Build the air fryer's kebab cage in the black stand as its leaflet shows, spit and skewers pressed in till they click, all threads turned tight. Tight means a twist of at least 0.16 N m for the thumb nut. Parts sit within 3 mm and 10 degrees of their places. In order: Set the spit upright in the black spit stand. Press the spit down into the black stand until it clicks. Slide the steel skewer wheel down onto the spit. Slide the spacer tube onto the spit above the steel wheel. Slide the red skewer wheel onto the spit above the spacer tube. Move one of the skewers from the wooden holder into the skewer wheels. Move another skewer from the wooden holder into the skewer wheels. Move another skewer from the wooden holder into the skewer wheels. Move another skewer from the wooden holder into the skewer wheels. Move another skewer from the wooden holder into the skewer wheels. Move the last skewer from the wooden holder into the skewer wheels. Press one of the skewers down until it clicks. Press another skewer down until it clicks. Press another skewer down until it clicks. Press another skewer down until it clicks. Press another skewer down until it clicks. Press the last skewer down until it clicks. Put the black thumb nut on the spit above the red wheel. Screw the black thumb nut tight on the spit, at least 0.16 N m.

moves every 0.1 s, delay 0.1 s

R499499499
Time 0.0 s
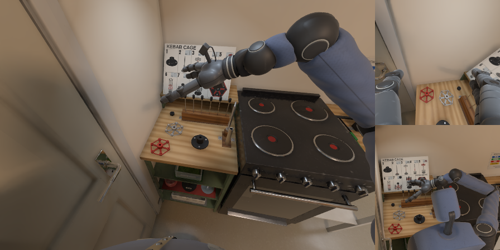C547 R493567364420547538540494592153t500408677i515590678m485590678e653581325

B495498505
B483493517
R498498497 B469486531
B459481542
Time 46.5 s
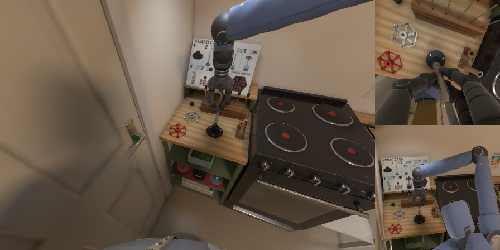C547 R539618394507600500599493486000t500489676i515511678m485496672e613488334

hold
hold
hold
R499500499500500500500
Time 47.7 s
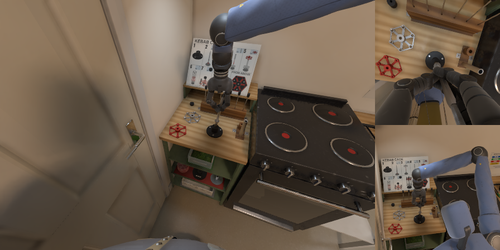C547 R539618394509600503597492479000t500493675i515499674m485498673e613488334

Ri500484492
Rt500527483
hold
hold
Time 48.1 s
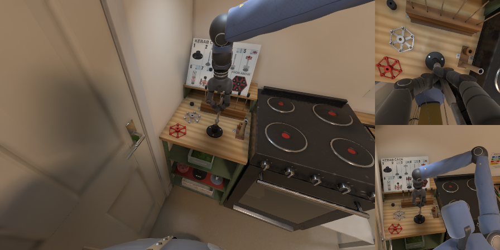C547 R539618394509600503597492478000t500492675i515499674m485498673e613488334

hold
hold
R499499499
Ri500484491
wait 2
R499498499500499500500
R499498499500497500500
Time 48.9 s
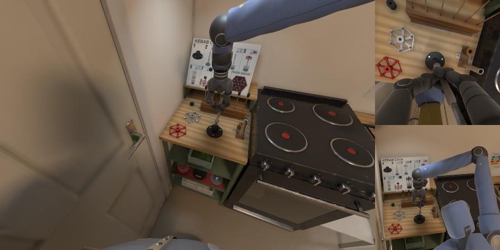C547 R539618394509600503597492478000t500492675i515499674m485498673e613488334

R499497499500496499500
R499497499500496499500
R498498499500496499500
R499498499499496500500
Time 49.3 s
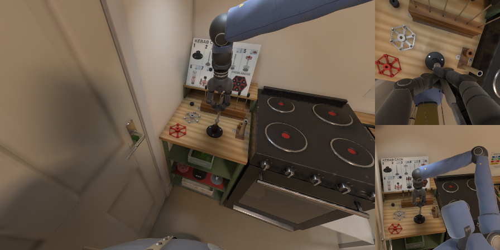C547 R539618394509599504598491484000t500492675i515499674m485498673e613488334

R499498499499496500500e498499500
R499498499500496500500
R498498499500496499500
R499497499500496499500
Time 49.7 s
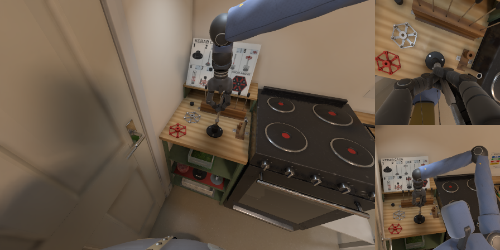C547 R539618394509600504599491490000t500492675i515499674m485498673e612487333

R499497499500496499500
R499498499500496500500
R498498499500496500500
R499498500500496500500
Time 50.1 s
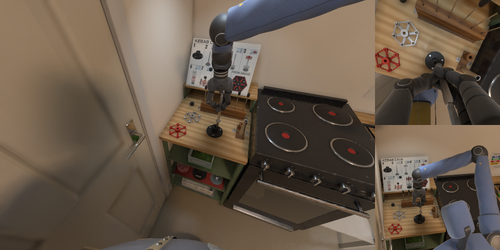C547 R539617394509599504599491496000t500493675i515499674m485498673e612486333

R499498500500496499500
R498497499500496499500
R498497499500496500500
R498497499500496500500
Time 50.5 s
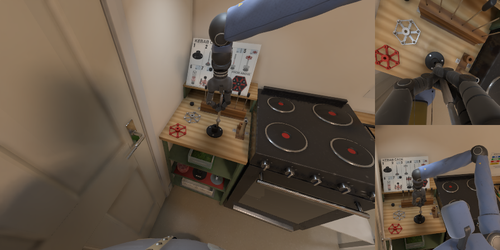C547 R539617394510599505599490502000t500493675i515499674m485498673e611485333

R499498499500496500500
R499498499500496500500
R499497499500496499500
R498497499500496499500
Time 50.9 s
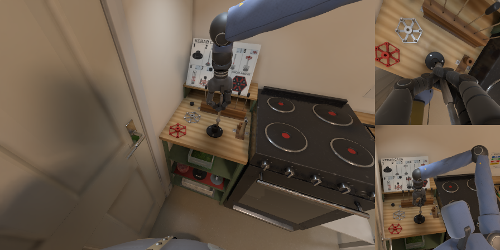C547 R539617394509599505599490508000t500493675i515499674m485498673e611485333

R498498499500496500500
R498498499500496500500
R499497499500497500500
R498497499500496499500
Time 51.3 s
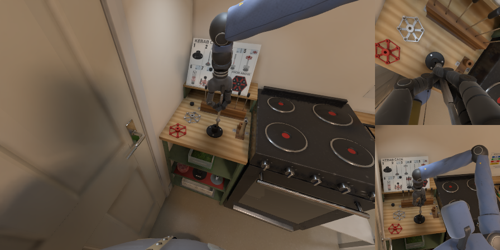C547 R539617394509599505599490514000t500493675i515499674m485498673e611485333

R498498499500496499500
R498498499500496500500
hold
hold
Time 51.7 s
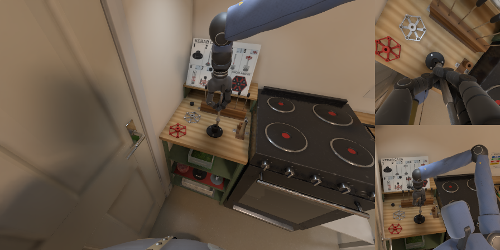C547 R539617394509599506598490519000t500493675i515499674m485498673e611484332

hold
R499498499500500501500
R498498500499500502500
R498498500499499503500
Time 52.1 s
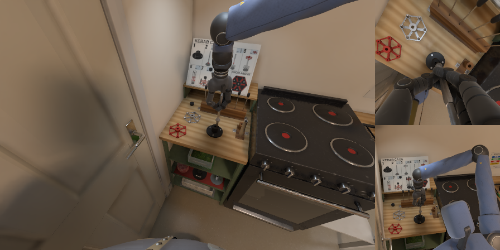C547 R539617394508600506598491519000t500493675i515499674m485498673e612484332

R498498500499499502500
hold
R498497499500500501500
hold
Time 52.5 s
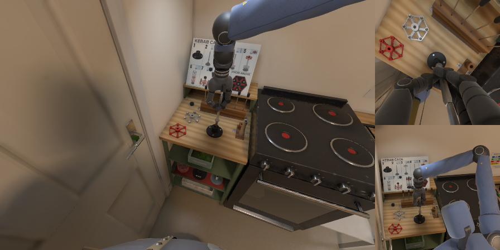C547 R538617394505600504598494520000t500493675i515499674m485498673e613485332

R499498499500500500500
hold
R499498499500498500500
R499497499500497500500
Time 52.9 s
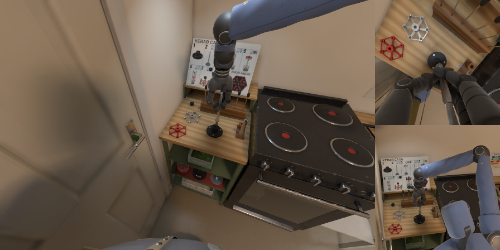C547 R538617394505600504598494521000t500493675i515499674m485498673e614485332

R499497499500496500500
R498498499500496500500
R499498499500496501500
R499498499499496501500e500499499
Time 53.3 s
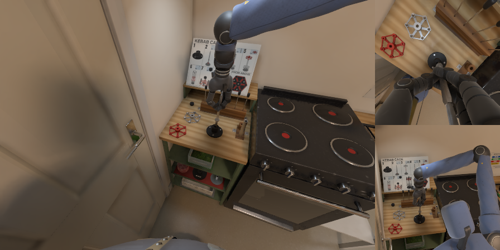C547 R538617394504600504596495526000t500493675i515499674m485498673e614485332

R499498499499496500500
R499498499500496500500
R499498499
hold
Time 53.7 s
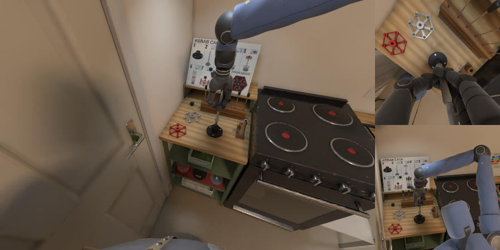C547 R538616394503600504595496532000t500493675i515499674m485498673e614484331

hold
R498501499
R498503499
R499504499
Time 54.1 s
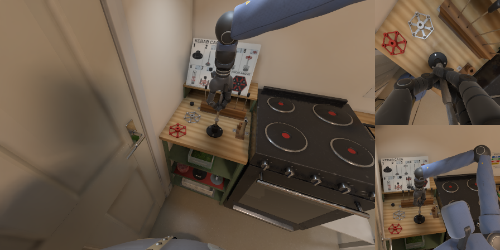C547 R538617394503600504595496532000t500493675i515499674m485498673e614484331

R499503499
R499501498
hold
hold
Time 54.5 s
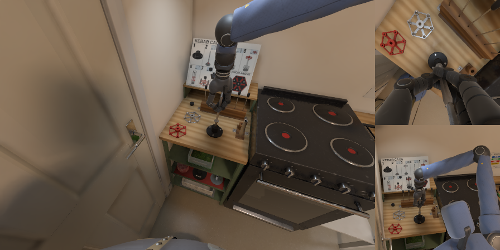C547 R538619394503600504595496532000t500493675i515499674m485498673e614485332

hold
R499507499
R499515499
R499517499
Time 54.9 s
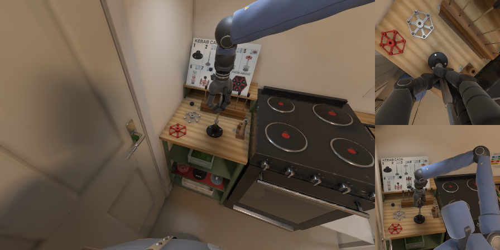C547 R538621394503600504595496532000t500493675i515499674m485498673e615486332

R499514499t500527484i500485492
R499507499t500517490i500494496m500495497
R499501499t500497498i500513502m500513503
Rt500482501i500520503m500521504
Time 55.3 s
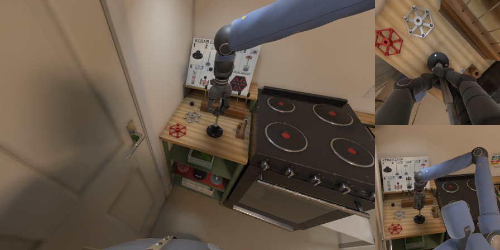C547 R538626394503600504595496532000t500492675i515500674m485499673e614490334

Rt500481502i500522504m500523505
Ri500522504m500522505
Ri500518503m500517503
Ri500510501
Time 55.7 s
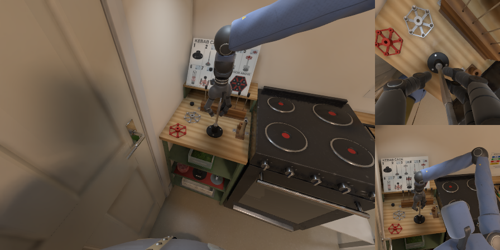C547 R538626394503600504595496532026t500474676i515523678m485522678e615490335

Ri500501500m500502500
R502500502498500501500m500498499
R505502504496500503500i500497499
R505505503i500498500m500498500
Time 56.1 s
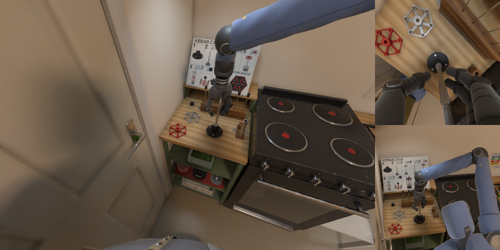C547 R539626395502600502595498532032t500473676i515528678m485527678e615491335

R502508500
R499510499
R498510499
R499511499
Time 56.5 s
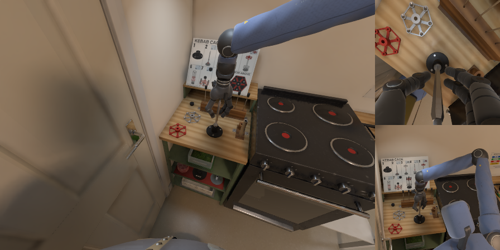C547 R540630396500600500595500532031t500473676i515526678m485526678e616494336

R500515499
R500515499
hold
hold
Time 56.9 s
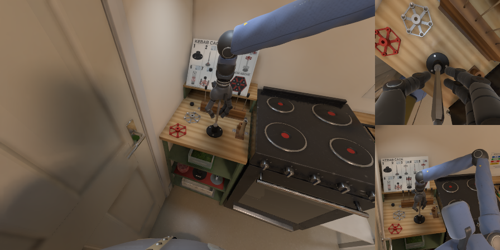C547 R540630397500600501595500532031t500473676i515526678m485526678e617495337

R500517498
R500518498
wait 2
R500508498
R500496498
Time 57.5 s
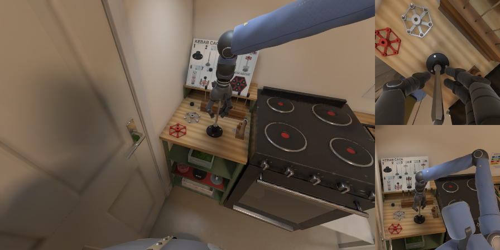C546 R540630397500600501595500532031t500473676i515526678m485526678e617495337

R499482498e499488494
R498467498e499479489
R498453497e499474486
R499447497e499474484
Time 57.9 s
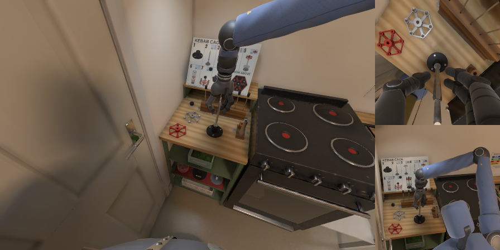C547 R540621395500600500595500532031t500473676i515526678m485526678e617490332

R499446499e498474484
R497449501t500496500i500504500m500504500e496476485
R490458508503501499500t500494500i500506500m500506500e490481491
R480471516507502498500i500505500e483487499
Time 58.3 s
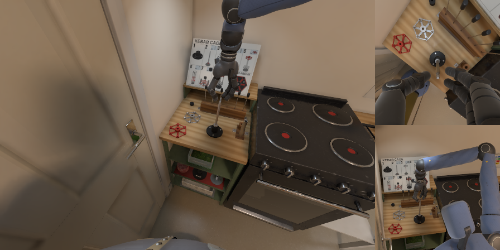C547 R540599396500600501595500532034t500471676i515528678m485527678e616478325

R470485525511504497500e475493508
R463495531514505497500e469498514
R460501533516505497500e466502517
R460503533517505498500e464503518
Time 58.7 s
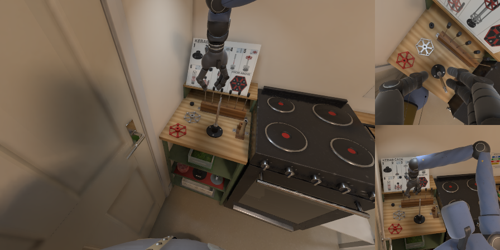C547 R527594408504598518596491525042t500467676i515531678m485532678e606473327

R462509531517505498500
R465517529518505498500
R470529524518505498500
R476538519518505498500
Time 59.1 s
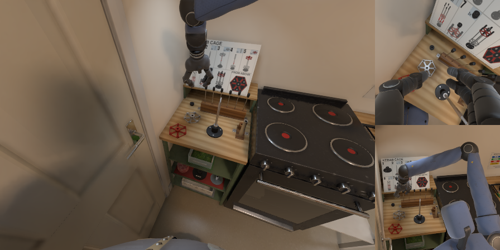C547 R512599422509591540598484515042t500467676i515531678m485532678e590475335

R484547511517504498500
R490551504515503499500e475530522
R496553499513503500500e478532521
R498553497512503500500
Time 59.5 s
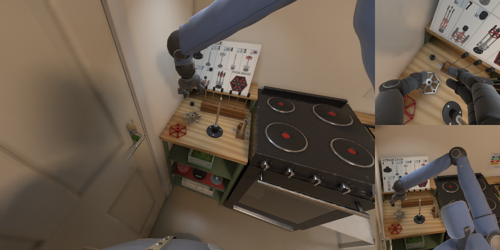C547 R507618427514580558598479505042t500467676i515531678m485532678e577485344

R499553497512502500500
R499552497511502499500
R499543497509502499500e486544520
R498532497507502500500e498544517
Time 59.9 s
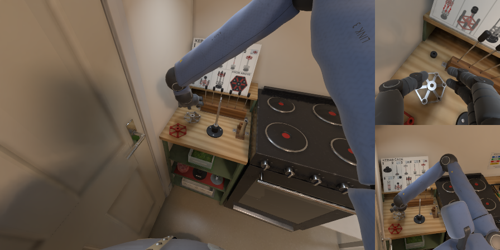C547 R506640427517570569598479498042t500467676i515531678m485532678e568500352

R500517498504501500500e503531511
hold
hold
R498499498
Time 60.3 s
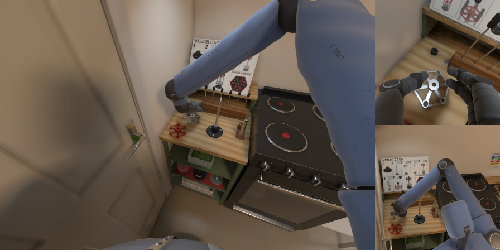C547 R507647426518567572598479495042t500467676i515531678m485532678e567511356

hold
hold
hold
R500499500
hold
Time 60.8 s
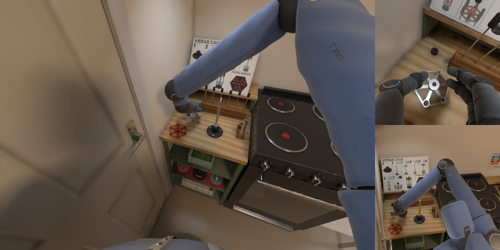C547 R507647426518567572598479495042t500467676i515531678m485532678e567512356

hold
hold
R498506499500504500500
R498514499500508500500
R496519499500509500500
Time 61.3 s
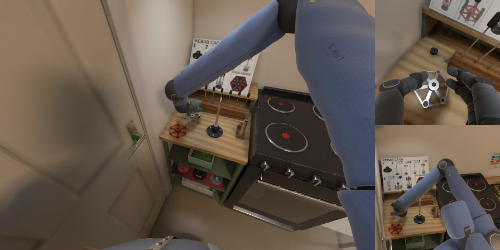C547 R507648427519567571598479493042t500467676i515532678m485532678e566513357

R497519499501507499500
R499517498501504499500
R500515498
R500508499
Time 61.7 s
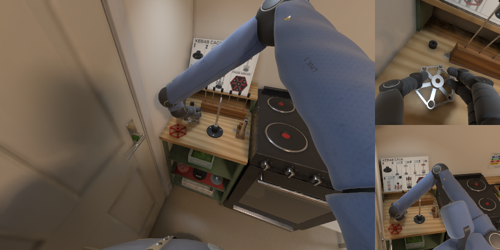C547 R507656426527567569596479484042t500467676i515532678m485532678e559521359

hold
hold
Rt500504500i500495500m500495500
Rt500511500i500489500m500488500
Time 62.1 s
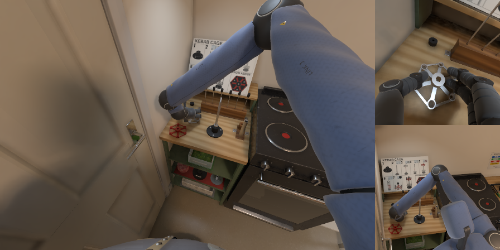C547 R507659426527567570596479483042t500468676i515531678m485532678e558523360

Rt500508498i500494498m500493498
Rt500517494i500486495m500486495
Rt500521491i500485494m500483493
Rt500522490i500485495m500480493
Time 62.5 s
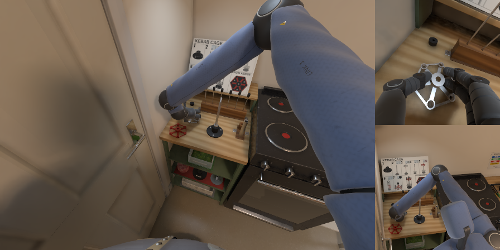C547 R507659426527567569596479483024t500477675i515519675m485526678e558523360

R499496499t500521490i500490496m500478492
R499485499t500521491i500494498m500475491
R499472499500499500500t500521491m500473490
R500457499500497500500t500523490i500494499m500468489e515469491
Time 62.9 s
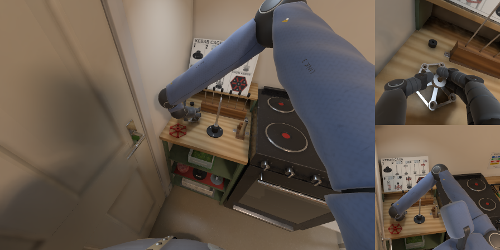C547 R507655426527567570596479484014t500481673i515506671m485528678e558521359

R500448499499494500500t500522491e522461487
R500443500499493500500e527458484
R500442500499493500500t500518493i500501501m500471490e530460482
R499442500499492500500t500514494i500504502m500473491e531462481
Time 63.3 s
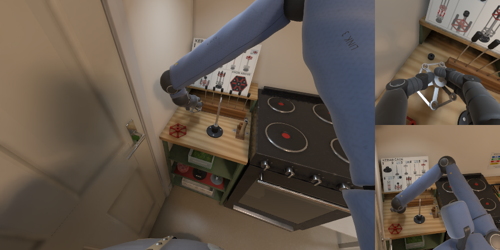C547 R507633426521567571597479492011t500482674i515501670m485530679e566505354

R501442500500492500500t500511496i500506503m500475492e532464479
R503442498500491500500t500510497i500506503m500477493e536466477
R507444494499490500500t500509497i500505502m500478493e543469474
R516448487500488500500t500508497i500504501m500480494e556472470
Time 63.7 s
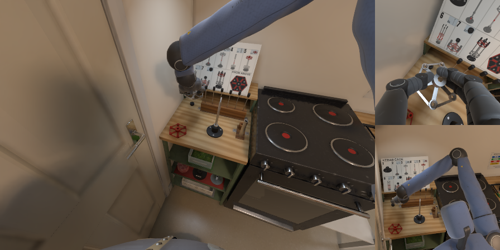C547 R507609426511568573598479505016t500480675i515507673m485529679e580488345

R525456481500486500500t500508497i500504501m500482495e566477465
R532468476500485500500t500507497i500504501e569481461
R534480474500486501500m500481494e567487459
R532489474501487501500e567501464
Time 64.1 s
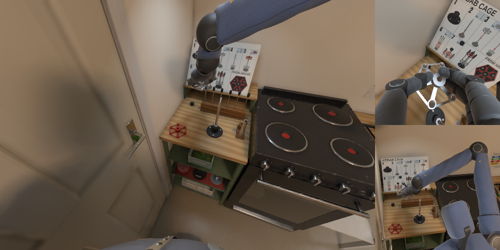C547 R518593418497567574595478524019t500478676i515512674m485527679e604476330

R528495477500489500500t500511496i500499500e563514472
R518499485500493500500t500513495m500481493e544515483
R507500494t500514495i500497499
Rt500515494i500497499m500480493
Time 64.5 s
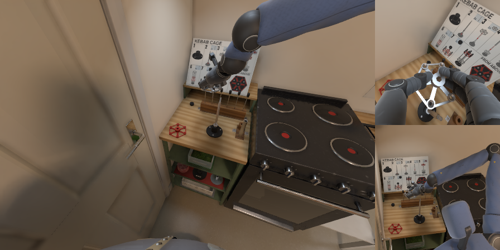C547 R528591410487567573591479536019t500478676i515511674m485526678e627478318

Rt500515495
Rm500480494
hold
Rt500513495i500501500m500481494
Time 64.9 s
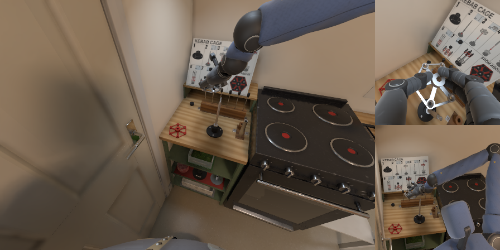C547 R528591410487567573591479536018t500478676i515509674m485526679e628478318

R499498498t500512496i500501501m500482495
R499498498t500511496i500502501m500483495
Rt500510497i500502501
R499498499t500509497i500502501m500484495
Rm500483495
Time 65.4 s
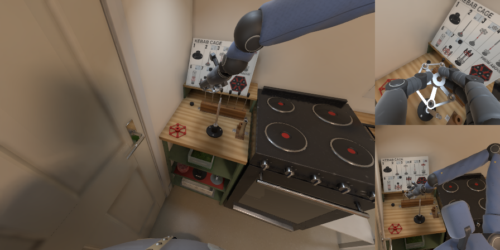C547 R528591410487567573591479536019t500478676i515511674m485527679e629478317

Rt500509497i500502501m500484495
Rt500508497
Ri500502500m500485495
hold
hold
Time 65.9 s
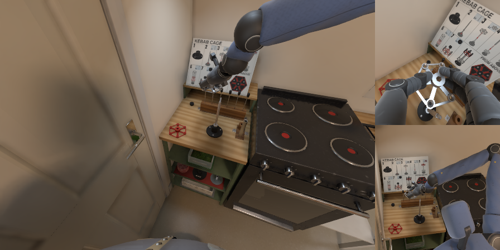C547 R528591410487567573591479536020t500477676i515513675m485526679e629478317

R506499488500499500500t500510496i500499500m500484495
R515500477500497499500t500512496i500498500m500483495
R522500468501496499500t500513495i500497499
R523502466501496500500m500482494e537510474
